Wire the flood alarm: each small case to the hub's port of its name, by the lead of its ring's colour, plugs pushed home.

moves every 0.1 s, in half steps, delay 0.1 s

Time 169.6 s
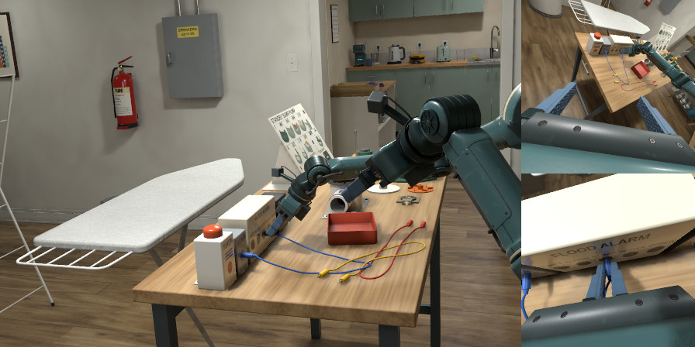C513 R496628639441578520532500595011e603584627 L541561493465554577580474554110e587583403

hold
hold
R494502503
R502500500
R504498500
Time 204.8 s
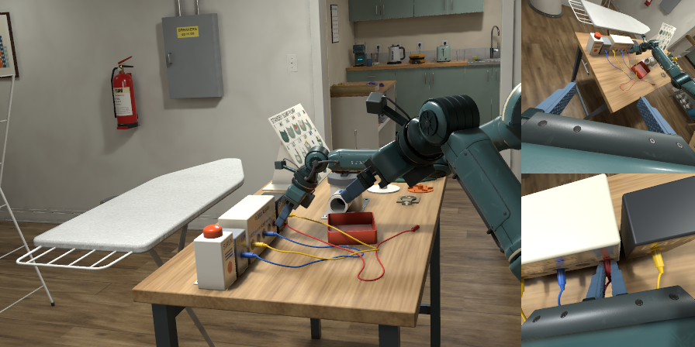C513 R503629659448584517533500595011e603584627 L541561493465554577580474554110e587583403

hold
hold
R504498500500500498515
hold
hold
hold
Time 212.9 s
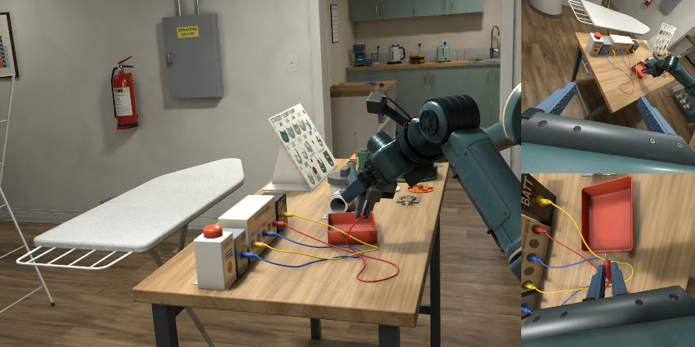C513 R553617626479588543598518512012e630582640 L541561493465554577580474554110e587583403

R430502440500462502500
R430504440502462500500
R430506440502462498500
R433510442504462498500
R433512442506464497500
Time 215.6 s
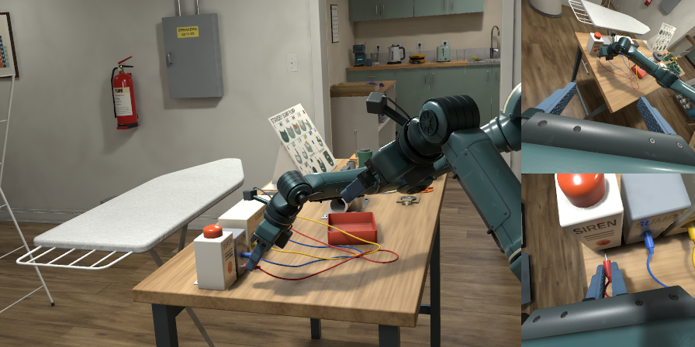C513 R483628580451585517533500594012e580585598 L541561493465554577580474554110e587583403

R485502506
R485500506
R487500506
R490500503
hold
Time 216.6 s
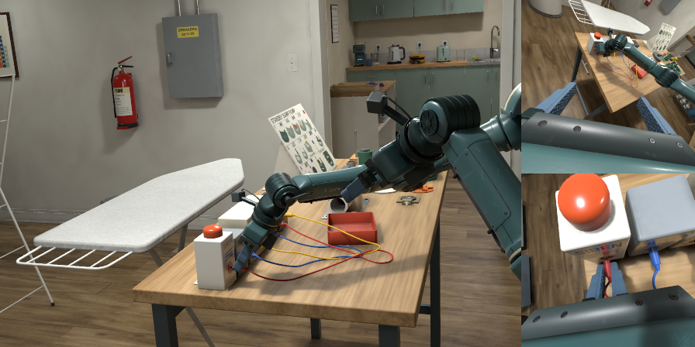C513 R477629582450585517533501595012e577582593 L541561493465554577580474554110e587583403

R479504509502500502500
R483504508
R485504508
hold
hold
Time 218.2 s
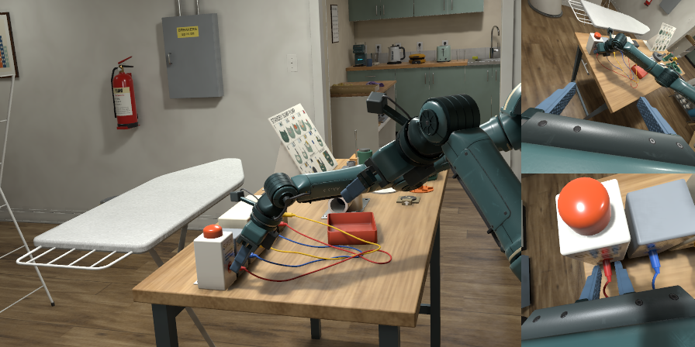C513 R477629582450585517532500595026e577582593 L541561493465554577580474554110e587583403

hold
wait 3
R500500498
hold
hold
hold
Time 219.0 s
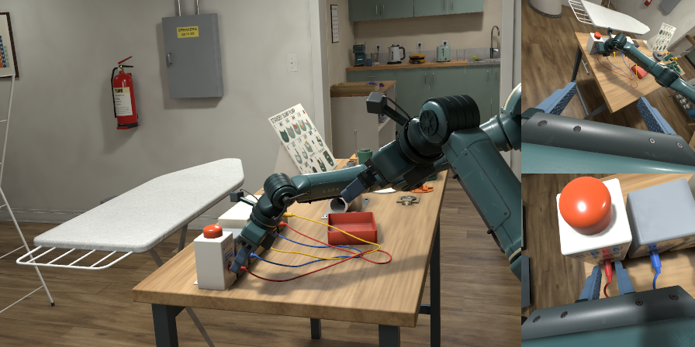C513 R476629582450585517532500595026e577582592 L541561493465554577580474554110e587583403

R515482494
R535460488
R554442483
R566432480498502498540
R576428475498502498540
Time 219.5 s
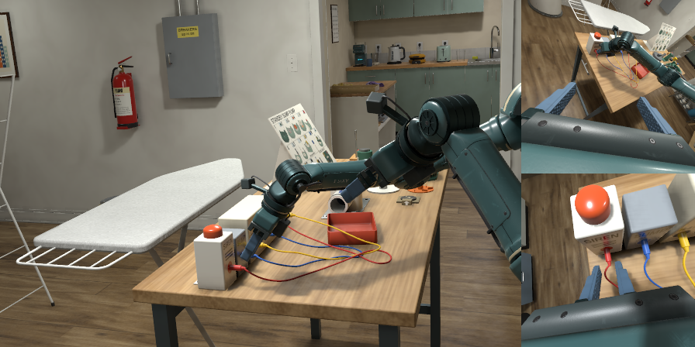C513 R483621580449584517532500595026e580583599 L541561493465554577580474554110e587583403

R578432475500500498539
R568440478
R554452483
R537466488
R521480493
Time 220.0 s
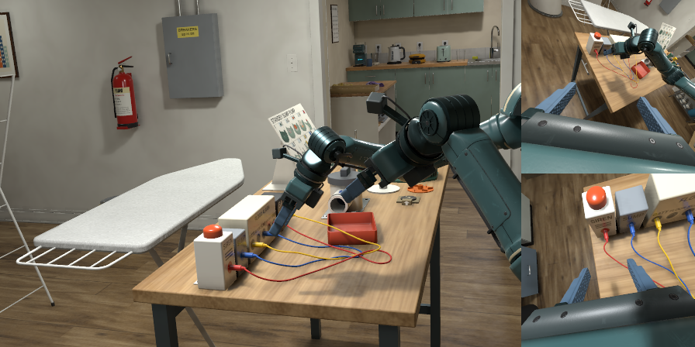C513 R503603573450585517532500595070e585582609 L541561493465554577580474554110e587583403

R510492497
hold
hold
R500500500
hold
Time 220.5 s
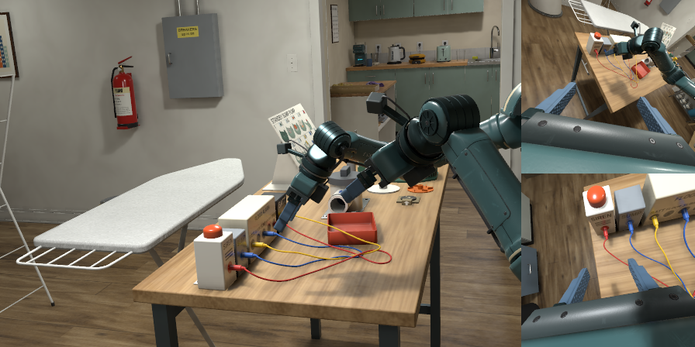C513 R505601572450585517532500595070e585581610 L541561493465554577580474554110e587583403

hold
hold
hold
hold
hold
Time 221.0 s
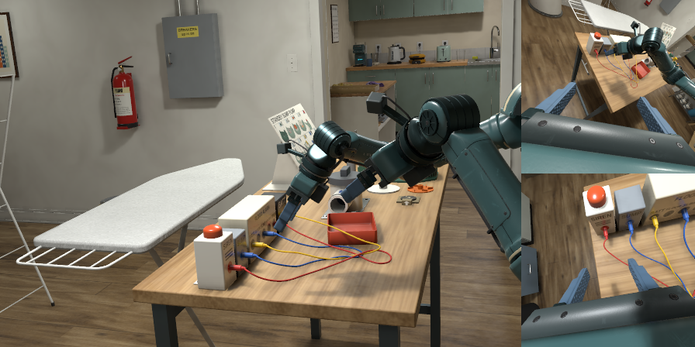C513 R505601572450585517532500595070e585581610 L541561493465554577580474554110e587583403

done
